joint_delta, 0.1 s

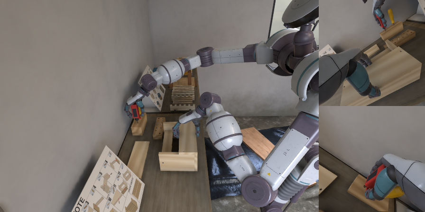R joints 90 38 -88 74 58 -52 43, 899 -219 975, -1 0 -100, 100 6 -1, 59, tips 22 17 153, 29 96 155, 6 97 154. L joints 42 21 -48 126 7 -105 53, 550 -4 973, 1 2 -100, -100 -1 -1, 88, tips 21 -4 153, 29 -112 154, 5 -113 154. Torso joints 545. Base. Camera 536 945 1704, 14 -86 -49, -99 -11 -9

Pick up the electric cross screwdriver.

R500500500500500500500492t500504500i500495500m500495500 L499501499500500502500485t502456495i500529498m501515499 B500500500
